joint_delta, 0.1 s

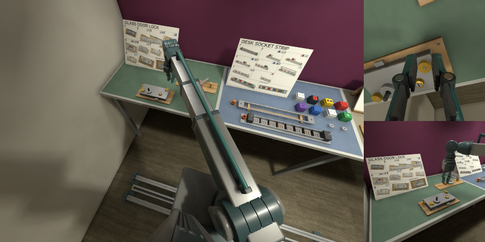R joints -36 94 145 145 2 -90 56, 663 457 989, 3 7 -100, -34 -94 -8, 20. Torso joints 669. Camera 19 189 1642, 48 14 -86, 29 -96 0

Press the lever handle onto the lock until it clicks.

R549500495495509515159500
